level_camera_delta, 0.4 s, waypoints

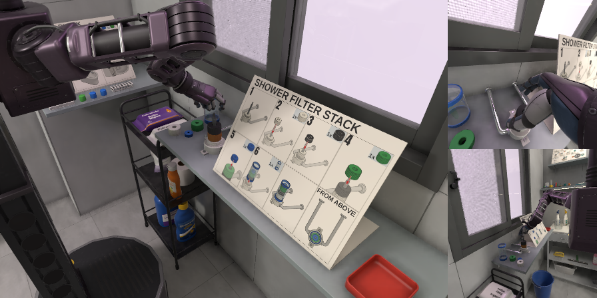R -47 441 852, 12 90 42, 98 -5 -19, 59, tips 13 3 105, 20 74 106, 5 75 106, -8 34 55, -18 33 50. Base. Camera 587, 0 58 81, 100 1 0

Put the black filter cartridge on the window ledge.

R514552474500501500501t500500500i500501500m500501500r500500500l500500500 B500500500
